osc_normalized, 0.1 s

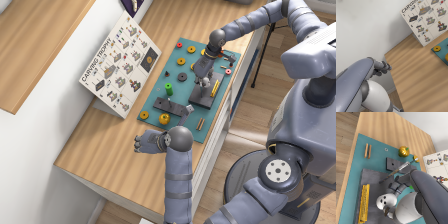R 462 -208 899, -4 -8 -100, 44 89 -9, 20, tips 15 30 124, 24 65 125, 6 64 125, -10 42 56, -22 42 51. L 447 240 1162, 0 0 -100, -100 0 0, 96, tips 15 12 123, 21 -106 124, 4 -106 125, -13 -107 122, -28 -104 102. Base. Camera 151 502 2114, 30 -36 -88, -90 -41 -13

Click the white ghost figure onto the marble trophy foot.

[0.005, -0.004, -0.021, 0.014, -0.024, -0.014, 0.88, 0.000, 0.000, 0.000, 0.000, 0.000, 0.000, 0.000, 0.000, 0.000, 0.000, 0.000, 0.000, 0.000, 0.000, 0.000, 0.000, 0.000, 0.000, 0.000, 0.000, 0.000, -1.00, 0.000, 0.000, 0.000, 0.000, 0.000, 0.000, 0.000, 0.000, 0.000, 0.000, 0.000, 0.000, 0.000, 0.000, 0.000, 0.000, 0.000, 0.000]
